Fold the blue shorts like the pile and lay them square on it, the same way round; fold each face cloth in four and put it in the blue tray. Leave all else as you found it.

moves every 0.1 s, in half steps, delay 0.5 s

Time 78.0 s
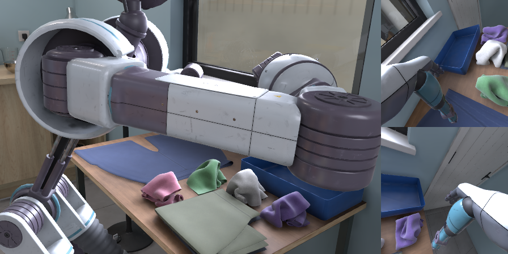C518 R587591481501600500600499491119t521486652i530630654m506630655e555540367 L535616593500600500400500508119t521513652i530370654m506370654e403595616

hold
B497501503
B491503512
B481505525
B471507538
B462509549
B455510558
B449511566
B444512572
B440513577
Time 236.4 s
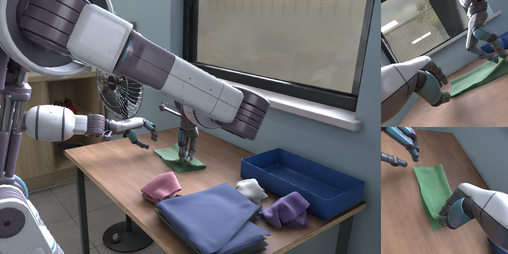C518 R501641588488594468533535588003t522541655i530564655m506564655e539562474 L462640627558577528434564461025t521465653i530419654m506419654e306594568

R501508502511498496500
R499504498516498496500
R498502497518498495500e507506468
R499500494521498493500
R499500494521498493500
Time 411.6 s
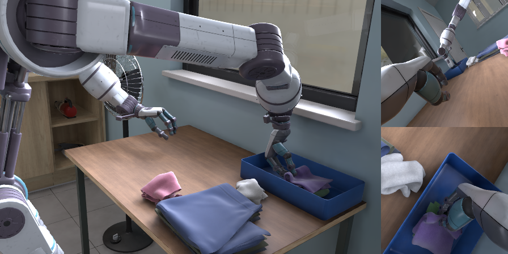C518 R598639552546567442462574555002t522539654i537560653m506563654e549525484 L483632631561574471435567536020t522463653i530422655m506422654e358531642

hold
Rt504524492i498491496m500496498
Rt502508497i499508500m499509499
Rt502497499i499512500m500512500
Rt502494500i499517501m500514500
Rt501492501i499513500m500513501
Rt500496500i499507499m500508500
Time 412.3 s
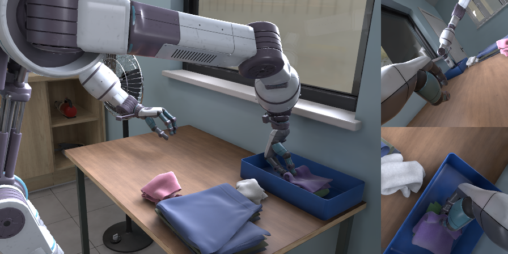C518 R597639553547567442462574555002t520540654i531562654m506563654e549524485 L483632631561574471435567536020t522463653i530422655m506422654e358531642

Rt500499500i500500499m500502500
Rt500501500
Rm500498500
hold
hold
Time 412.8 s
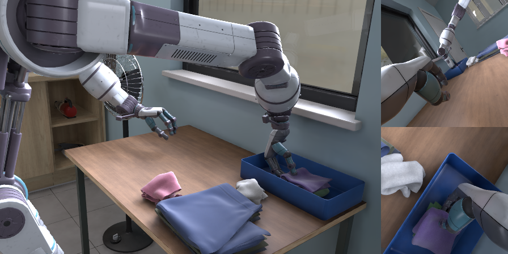C518 R597639553547567442462575555027t521535653i530582655m506581654e549524485 L483632631561574471435567536020t522463653i530422655m506422654e358531642

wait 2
R497500506
R492500514
R484498521503500501500
R482496524504500502500
R481490527506500503500
R479488528507500505500
R482480522515502510500
R484472516520504514500
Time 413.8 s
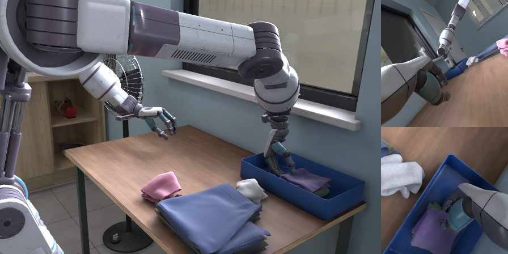C518 R597639554547567442462574555025t521535653i530581654m506581654e548525486 L483632631561574472435567536020t522463653i530422655m506422654e358531642

R488464507522506515500e521476451
R487462505522506515500
R489460501522506515500
R489462497522506515500
R491462492524506514500
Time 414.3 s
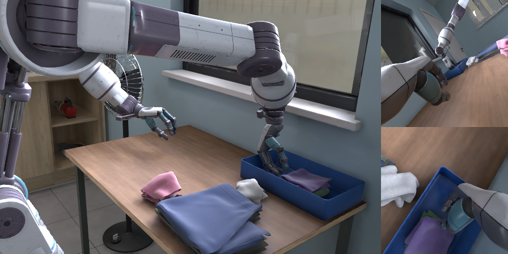C518 R591637561543573447459569560025t521535653i530581654m506581654e549524485 L483632631561574471435567536020t522463653i530422655m506422654e358531642

R491462489524508514500
R487466485524510514500
R484466484524510514500e512494424
R483466482524508514500e509494423
R483466482523508512500
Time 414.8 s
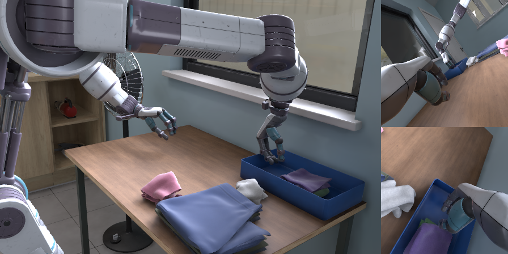C518 R587627563531587461454550574025t521535653i530581654m506580654e554519471 L483632631561574471435567536020t522463653i530422655m506422654e358531642

R483472482520508511500
R483474482519506512500
R487480485515504510500
R490486490511504507500
R495492496
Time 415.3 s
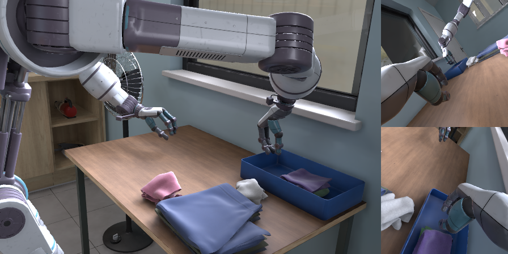C518 R583618560518596479456527586025t521535653i530581654m506580654e558517451 L483632631561574471435567536020t522463653i530422655m506422654e358531642

hold
R500502500500500500500
hold
R499500498t500498500i500502500m500503500
R495500491501496502500t500494500i500505500m500506500
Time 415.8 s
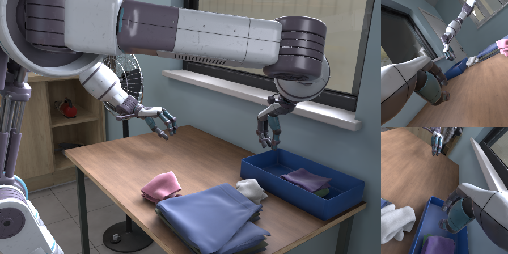C518 R579612557509599493459510591025t521535653i530581654m506580654e558518437 L483632631561574471435567536020t522463653i530422655m506422654e358531642

R491502484503490501500t500492500i500507500m500508500
R486504476504482502500
R484504472504478502500
R483508466504474502500e497512479
R482510464505472504500e497512479
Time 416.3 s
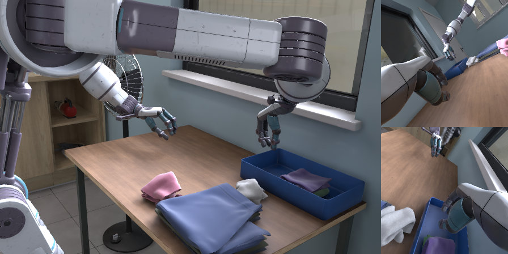C518 R578612557509599494459509591026t521535653i530581654m506581654e558519436 L483632631561574471435567536020t522463653i530422655m506422654e358531642

R480512465503472505500
R483514466503472505500
R484514468505470504500
R484518468505470504500
R482520469502472503500
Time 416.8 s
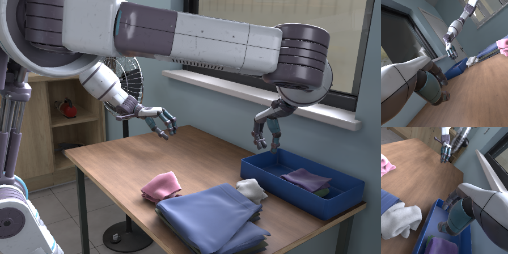C518 R575613550508600498445506583041t521527653i530588654m506589654e557521430 L483632631561574471435567536020t522463653i530422655m506422654e358531642

R482520469500472504500
R482522469500470504500e499510503
R483528470500470504500e499510507
R486532476499470503500e498514513
R489532481501472502500e496518518
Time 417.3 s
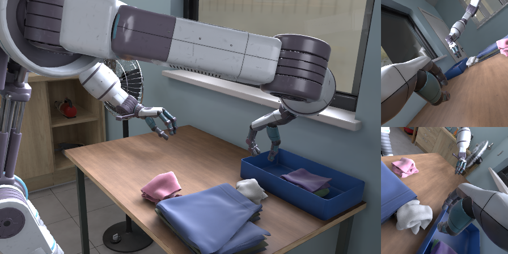C518 R570616542504600505424500566041t521527653i530588654m506589654e556527425 L483632631561574472435567536020t522463653i530422655m506422654e358531642

R491538489501478502500e498520522
R494546494498486501500
R498548497498492501500
R501538502500494500500
R500532500
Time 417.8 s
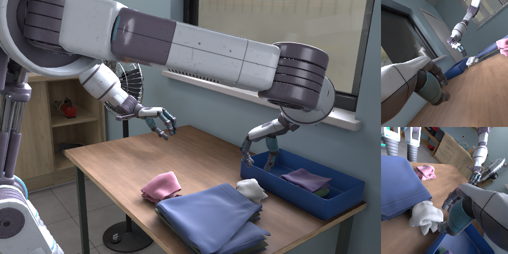C518 R565623534500600506410497543041t521527653i530588654m506589654e555530426 L483632631561574472435567536020t522463653i530422655m506422654e358531642

R497526499499498498500
R500512500
hold
hold
hold
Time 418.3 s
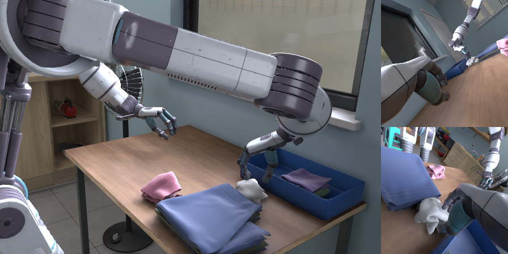C518 R564633532498600507405496531041t521527653i530588654m506589654e554536431 L483632631561574472435567536020t522463653i530422655m506422654e358531642

R500502500t500503500m500499500
R500504500t500506500i500497500m500496500
R500506500t500506500m500496500
R500506500500498500500t500505500i500497500m500496500
R500506500t500504500i500497500m500496500
R500506500t500504500i500497500m500496500
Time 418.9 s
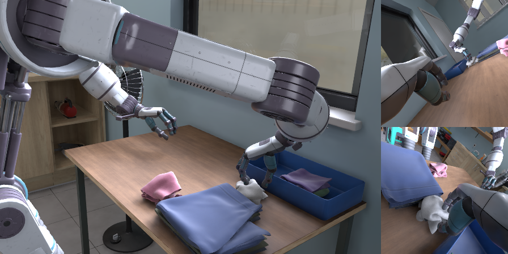C518 R564637532499600506405497530041t521527653i530588654m506589654e554538432 L483632631561574471435567536020t522463653i530422655m506422654e358531642

R502506499t500504500i500497500m500496500
R502504499t500504500i500497500m500496500
R500502500t500504500i500497500m500496500e501494506
Rt500504500i500497500m500495500
R501500502500500500500t500504500i500496500m500495500
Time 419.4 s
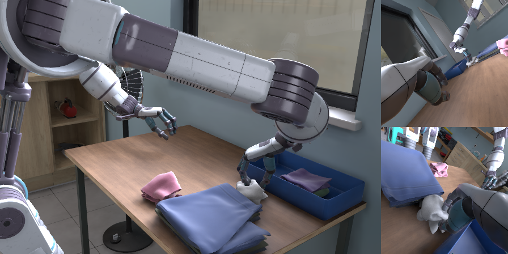C518 R564638532498600506404497529029t522535653i530585654m506584654e554539432 L483632631561574471435567536020t522463653i530422655m506422654e358531642

Rt500504500m500495500
Rt500505500i500496500m500495500
Rt499505500i500496500m500495500
Rt499505500i500496500m500495500
Rt500505500i500496500m500495500
